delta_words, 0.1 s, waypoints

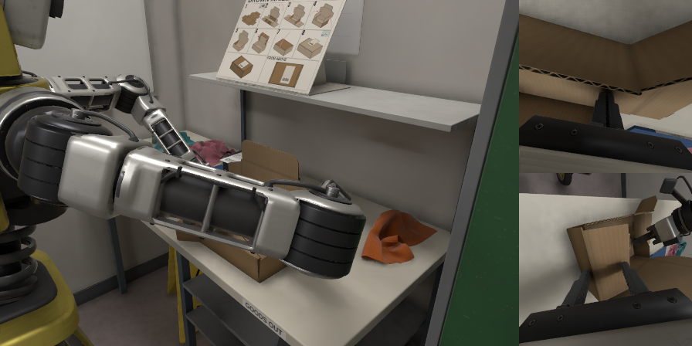R 48 468 726, -41 74 53, -57 -66 49, 57. L -91 532 888, 32 89 32, -70 0 71, 2. Base. Camera 550, 0 39 92, 100 0 0

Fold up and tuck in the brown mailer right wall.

R down 5 away 2 tipnear 4 tipright 3 close 3 L down 8 near 2 tipnear 1 cw 1 tipleft 1 close 2 B500500500
